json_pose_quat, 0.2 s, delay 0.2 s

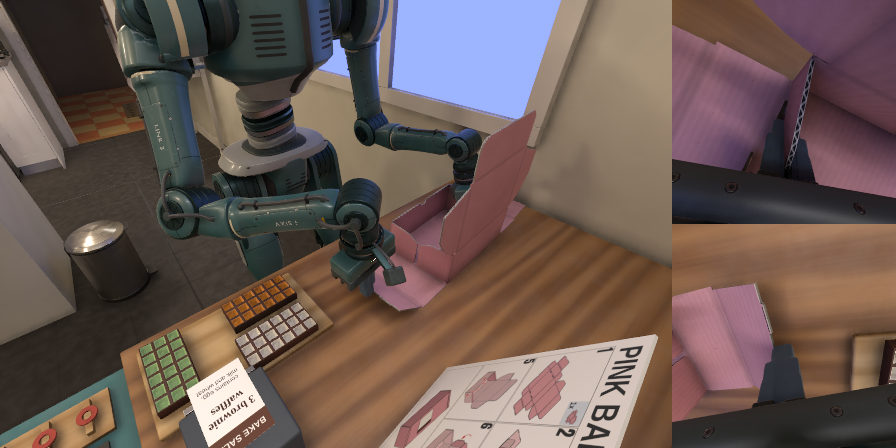R 421 -101 57, -3 15 -99, 3 -99 -15, 0. L 433 293 18, 35 10 -93, 27 -96 -1, 3. Base. Camera 695 -395 514, -62 51 -60, 65 76 -3
{"right": {"position": [0.421, -0.101, 0.057], "rotation": [0.074, -0.997, -0.015, 0.014], "gripper": 0.000}, "left": {"position": [0.433, 0.293, 0.018], "rotation": [0.028, -0.973, -0.133, -0.185], "gripper": 0.003}, "base": [0.000, 0.000, 0.000]}

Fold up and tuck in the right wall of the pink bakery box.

{"right": {"position": [0.422, -0.069, 0.053], "rotation": [0.229, -0.973, -0.013, 0.018], "gripper": 0.014}, "left": {"position": [0.431, 0.292, -0.003], "rotation": [0.027, -0.974, -0.133, -0.184], "gripper": 0.005}}
